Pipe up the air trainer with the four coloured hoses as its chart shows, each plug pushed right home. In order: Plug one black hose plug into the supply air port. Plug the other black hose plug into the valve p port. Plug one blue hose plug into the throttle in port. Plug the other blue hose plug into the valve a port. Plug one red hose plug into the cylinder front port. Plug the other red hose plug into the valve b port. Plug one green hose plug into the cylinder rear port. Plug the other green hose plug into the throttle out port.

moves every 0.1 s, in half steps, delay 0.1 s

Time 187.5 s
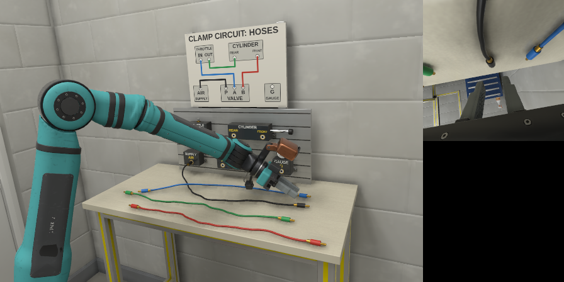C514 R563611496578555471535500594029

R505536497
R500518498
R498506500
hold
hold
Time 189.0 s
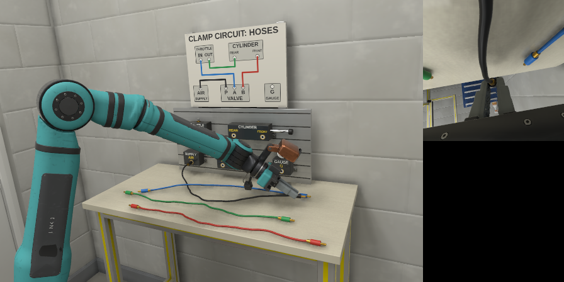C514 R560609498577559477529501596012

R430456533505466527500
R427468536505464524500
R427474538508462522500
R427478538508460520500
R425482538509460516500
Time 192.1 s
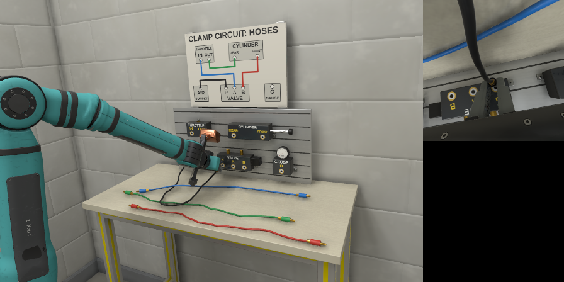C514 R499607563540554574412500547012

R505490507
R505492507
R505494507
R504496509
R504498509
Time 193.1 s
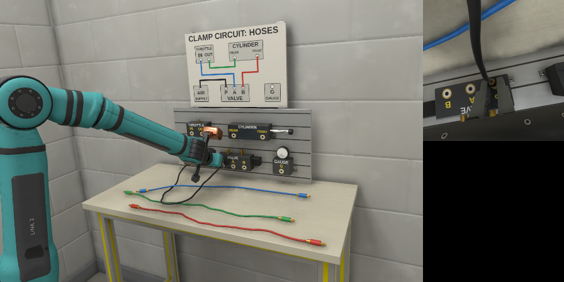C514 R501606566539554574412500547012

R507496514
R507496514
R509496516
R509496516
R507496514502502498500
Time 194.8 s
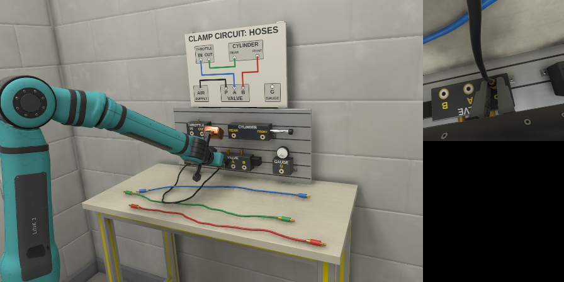C514 R502606568540554574412500547012

hold
R497496495500500500514
hold
hold
hold
R496496497
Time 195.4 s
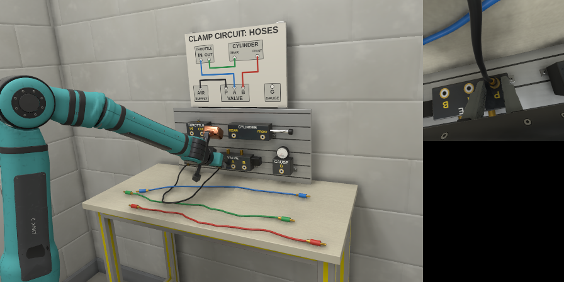C514 R502606568540554574412500547026

R490480490501496496500
R479462482502490492500
R466448475500480488500
R458450475497470485500
R451456478493464484500
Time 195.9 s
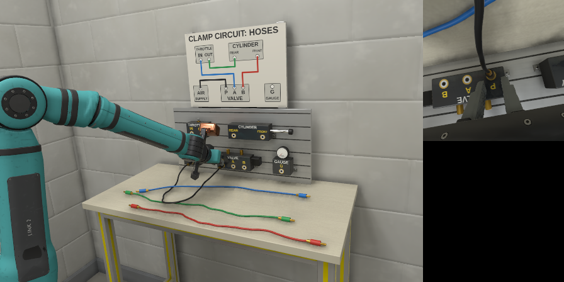C514 R499601565538552577409504542026

R447466481491460484500
R444472485491460484500
R444476487491460486500
R441480488491460486500
R441482488490460488500
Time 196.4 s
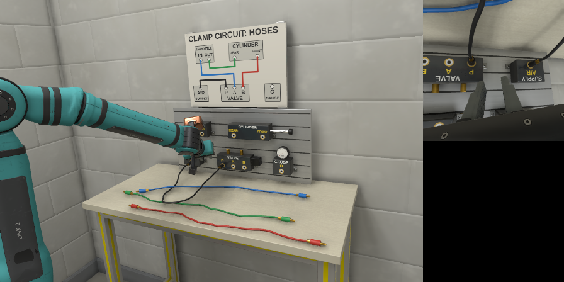C514 R487593561520553582402518512026

R439486488488458487500
R439488490488458487500
R439490490490458488500
R439492490490460490500
R439494490489460492500
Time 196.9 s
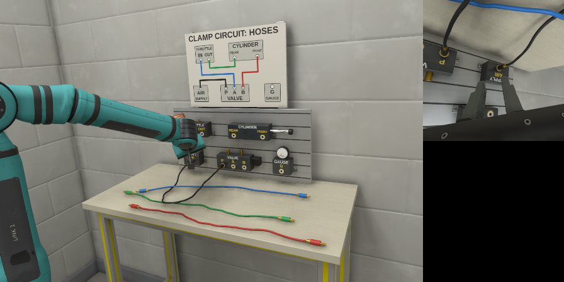C514 R472590559498560580408529475026

R438496492487458491500
R440498492487458491500
R443500491487458491500
R443500491489458494500
R443500491489458496500
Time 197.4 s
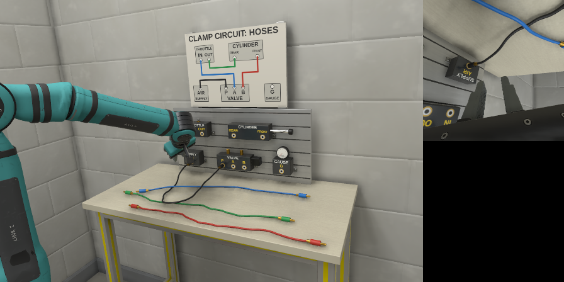C514 R458590557478568570423532445026

R443504491487458495500
R443506491487458495500
R443506491486458497500
R445508491486458499500
R447510489486458499500
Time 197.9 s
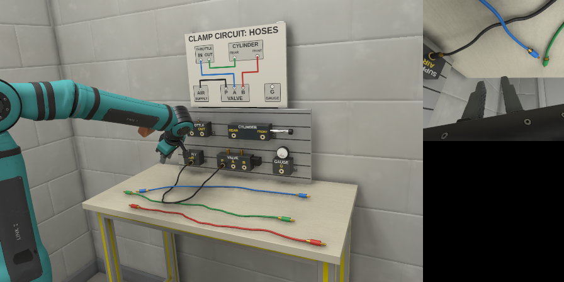C514 R445591555460575552447528420026

R449514490486458499500
R449514488485458501500
R451518488485458503500
R455522489483458505500
R459526490483460505500
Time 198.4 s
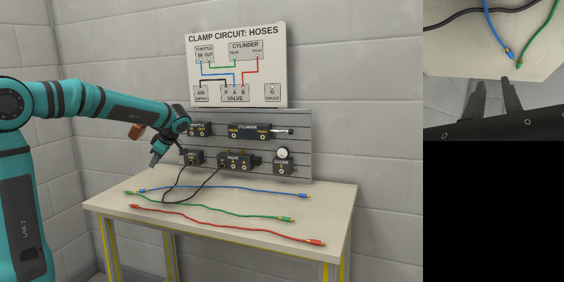C514 R435594552448580531474519405026

R464530489480460506500
R469534490480462508500
R479536492480470508500
R489532494484478507500
R495520495
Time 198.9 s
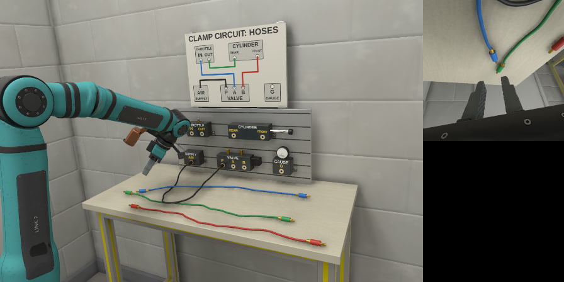C514 R427603550438579500504503400026

hold
hold
hold
hold
R490522498
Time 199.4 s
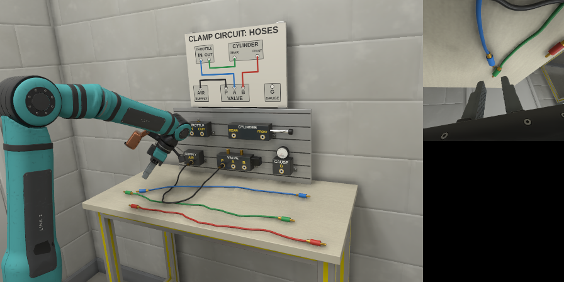C514 R427605550438578496508500400026

R480546496498498502500
R476562495
R482560496
R489550496
R495536497
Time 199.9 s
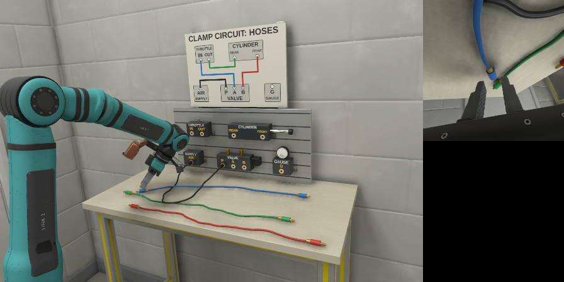C514 R423617549437577494509499400026

R496518497
hold
hold
R500498498500500498474
hold
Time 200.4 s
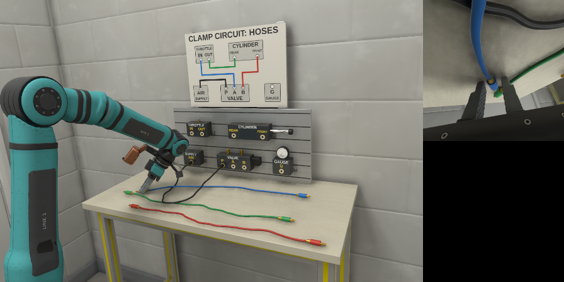C514 R423620549437577494509499400026

hold
hold
R500494500
R500476500503504496500
R502458500504510491500
R506444501504520482500
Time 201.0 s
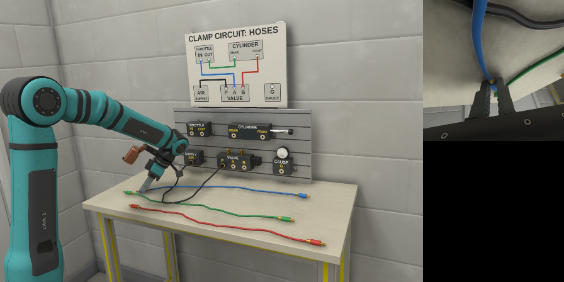C514 R423619550438578495508499400013

R509442504500530478500
R511444506496536477500
R511450506496538477500
R513454507498540479500
R513454505500540480500
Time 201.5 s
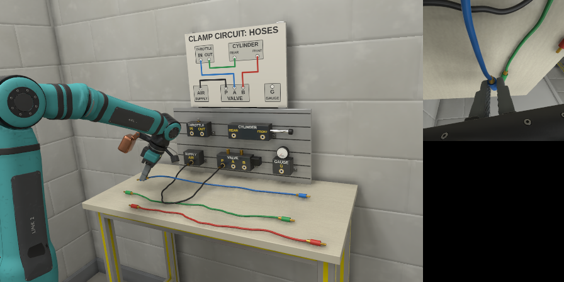C514 R425606551453588508482499402013

R517454506500540482500
R517454507501542484500
R521456508503542486500
R521456508505542487500
R523458509504542489500
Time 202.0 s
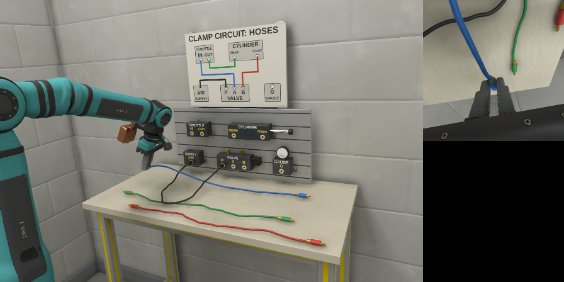C514 R429597553468593519454503411013

R525458509504544489500
R526460511506544491500
R530460512508544491500
R532462515509544494500
R532464513509544496500
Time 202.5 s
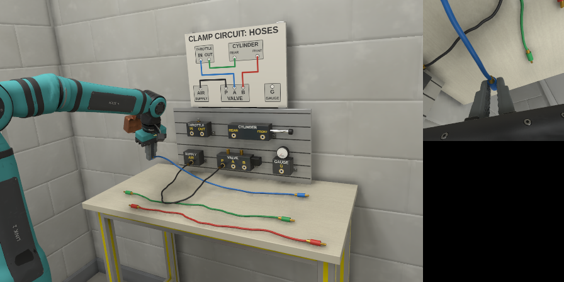C514 R435588556484594531426510433013

R534466515509544496500
R536468515511542498500
R537470518511542498500
R539472518513544498500
R541474518512544500500
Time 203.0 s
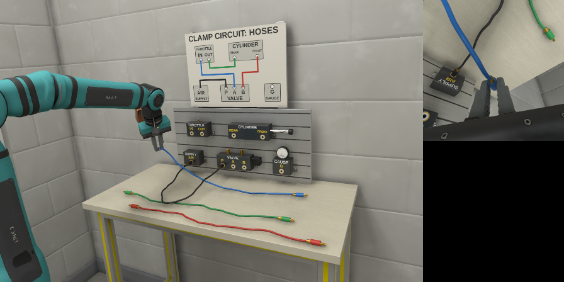C514 R443580559499591541408515463013

R541476518514542501500
R543480521514542503500
R542482523514542503500
R542482525515542505500
R542484525517542506500
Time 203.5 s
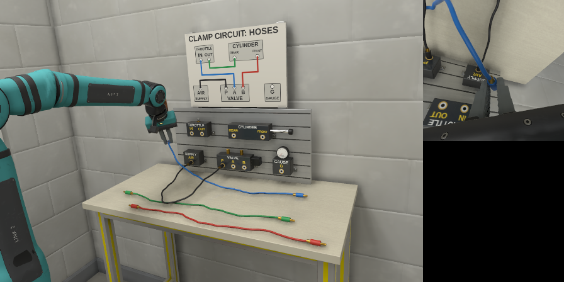C514 R453576565513587548401515498013

R542486527517540506500
R541490531517540507500
R540494535519540508500
R537498538518538510500
R533500539517530507500
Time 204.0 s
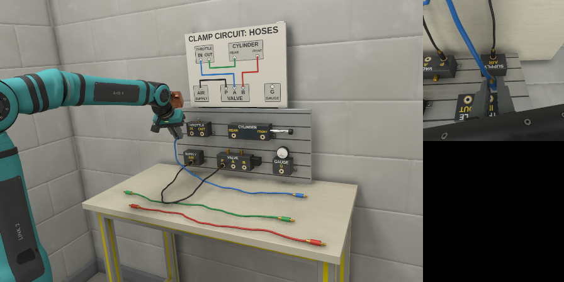C514 R463573572524581553406507532013

R529502538511520504500
R517502526505510503500
R508500510502504500500
hold
hold
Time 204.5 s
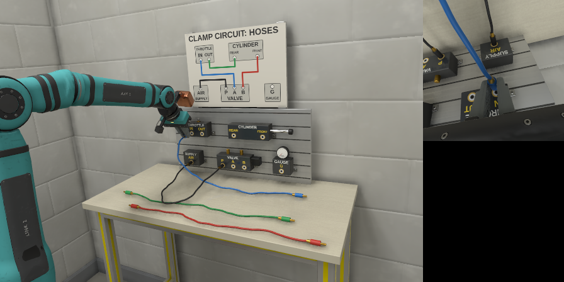C514 R469574579529578555412500547013

R498498498
hold
R502498502500502500500
R503496505
R504498509500502502500
R504498509500502502500
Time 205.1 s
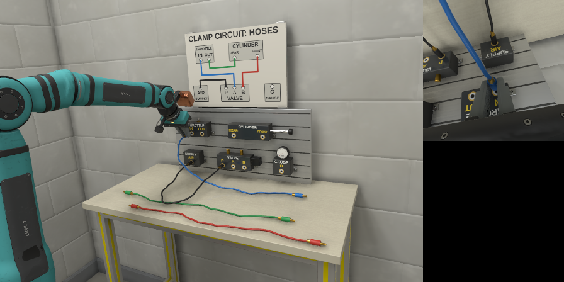C514 R469574580530578555412500547013

R504498509500502500500
R505496507
R505496507
R504496509
R504498509
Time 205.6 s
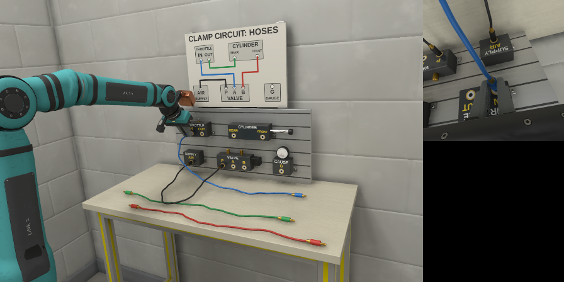C514 R470574582530578555412500548013

R504498509
R504498509
R506498511
R507498514
R506498511
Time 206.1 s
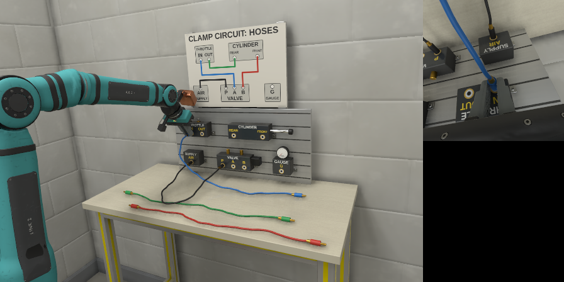C514 R472574584530578554412500548013

R507498514
R507498516
R507500516
R504498509
hold
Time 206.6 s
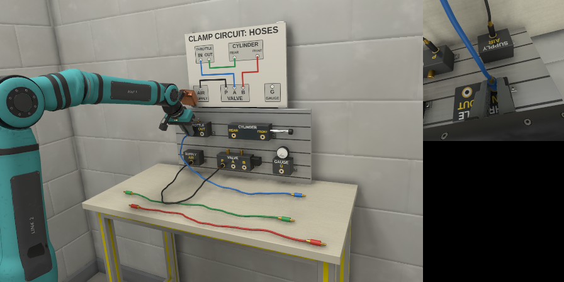C514 R472574585530579554412500548013

hold
R501498504
R498498498
R497498495
R495498493
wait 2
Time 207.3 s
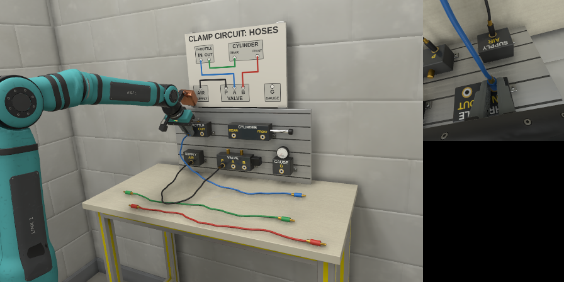C514 R472574585531578555412500548013

hold
R498496498500500500500
hold
hold
hold
R498498498
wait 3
R498498498500500500514
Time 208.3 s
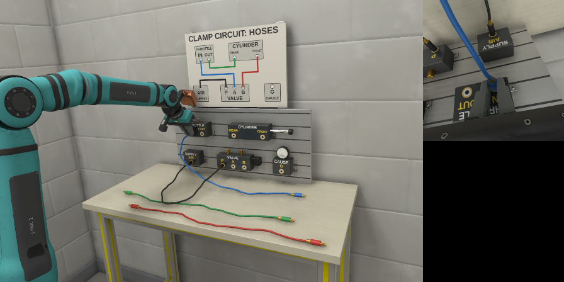C514 R472574585531577555413500548013

hold
hold
R500496498
R499492494
R500478480500504500500
R504462462502508498500
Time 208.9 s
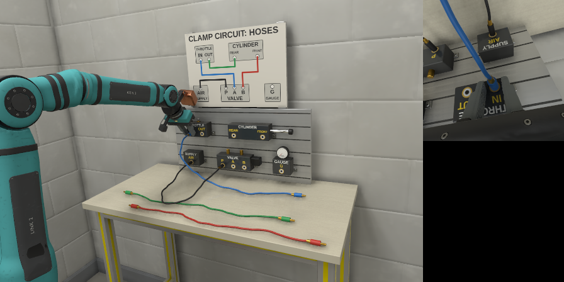C514 R472574585531577555413500549027

R528456440502522498500
R554462425502532500500
R575478421498542502500
R582494425496544501500
R587506432496544499500
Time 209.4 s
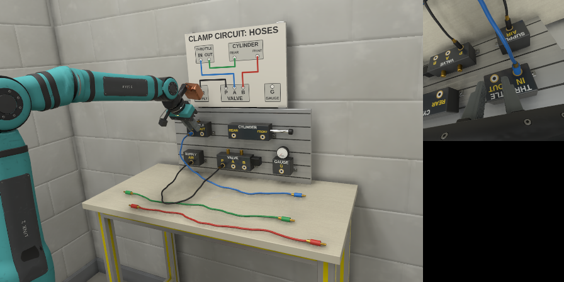C514 R482567571542577548425500566027

R589512434496544499500
R588516436496546499500
R588520436496546497503
R588524438496546497500
R588524438497544495500
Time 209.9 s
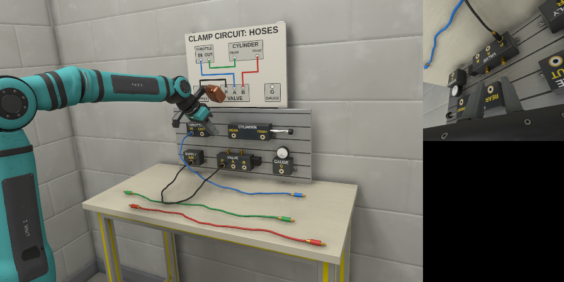C514 R502570556555578529453501588027

R589526440497544493500
R589528440496544491500
R589530440496544491500
R589532440498544489500
R589534440498544487500
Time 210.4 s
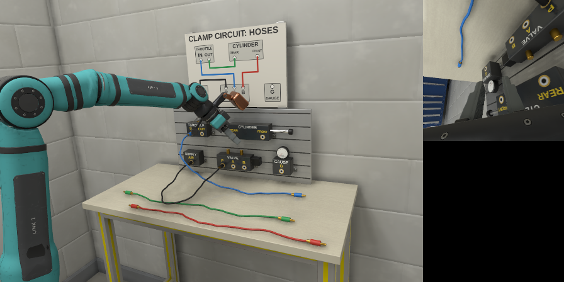C514 R521576544564576508482504598030

R589536442499544485500
R589540442499544484500
R589544442499542484500
R589548442498540481500
R589554444498540479500
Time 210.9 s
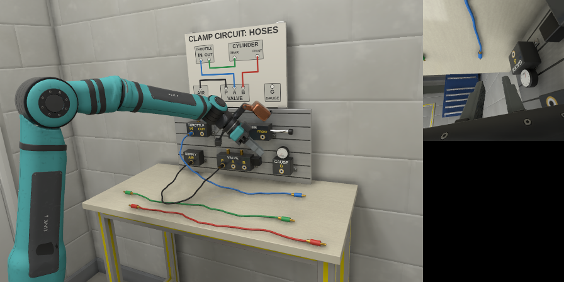C514 R542585530571569485517504598030

R586564446496538477500
R577570450496534477500
R554568464496526481500
R531558478496516487500
R510534490497508493500
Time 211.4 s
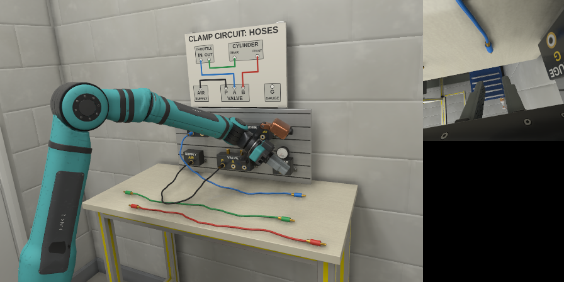C514 R560600519574557464544501590030

hold
R498500500
hold
hold
hold
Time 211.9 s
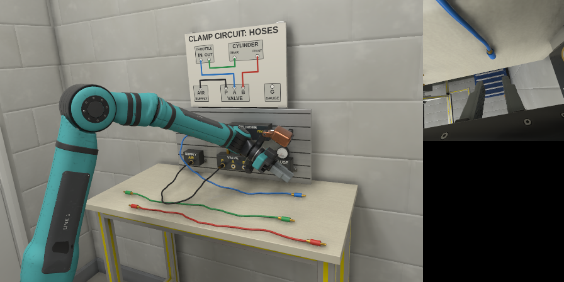C514 R562605517574555460547500588030

R500500498
R511520494500494500500
R522542492500490500500
R526558491500490500500
R522560492502492498500
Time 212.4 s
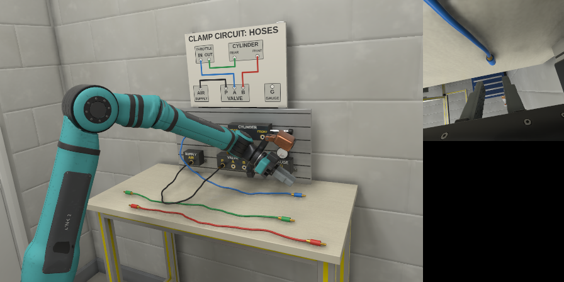C514 R565611516575555464543501590030

R511550494
R505534497
R500516500
hold
hold
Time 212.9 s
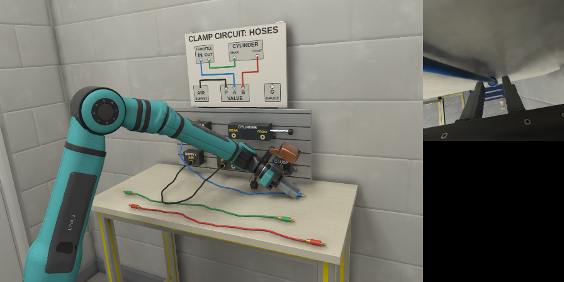C514 R567619516576555466541499591030

R498496500498500500471
hold
R498498500500500500500
hold
R498494500
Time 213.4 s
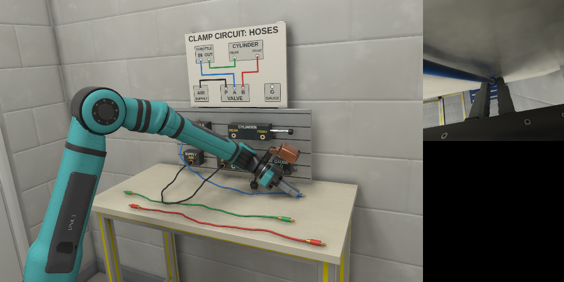C514 R567619516577554465541500591012

R494476499502498502500
R489456502503496505500
R477440504503488515500
R466438505503480525500
R456446505504474531500
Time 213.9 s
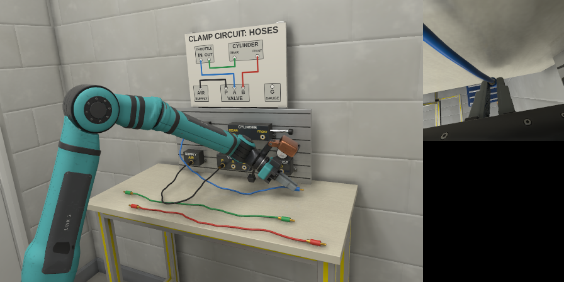C514 R564611516574561471535502594012

R452458507506472532500
R449468508506470530500
R447474510507466526500
R443476511507464524500
R440478513510462522500
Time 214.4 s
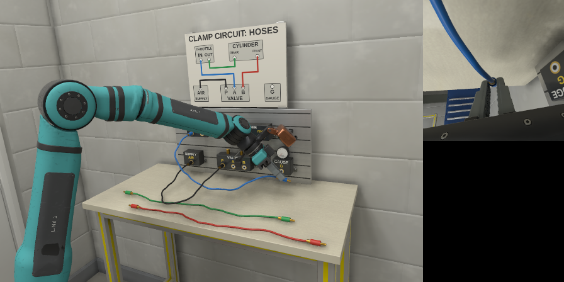C514 R554604518564576489513503599012

R440480514511462518500
R440482513511462515500
R440486514512460513500
R438488514514460511500
R437488518515460507500
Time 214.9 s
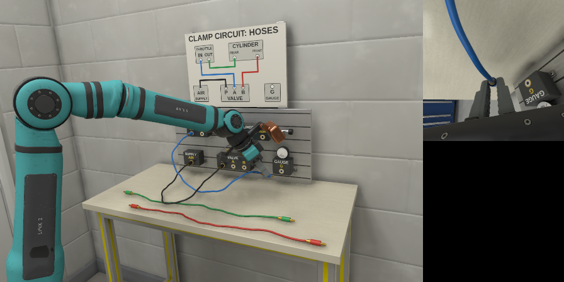C514 R539600522552584516479494598012

R435490518516460503500
R435490520516460499500
R433494519517460497500
R432494523516460493500
R433496527516460489500
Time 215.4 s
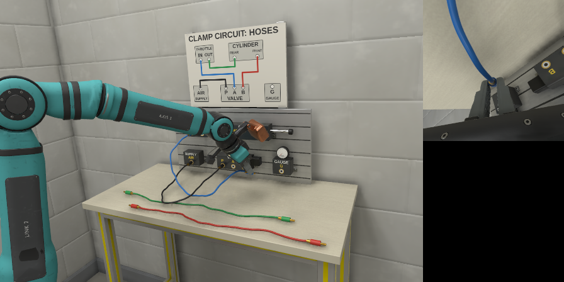C514 R525598526544581539452484586012

R433498531517462485500
R434502536518464483500
R436506544516466481500
R443512552515466478500
R457518563513468476500
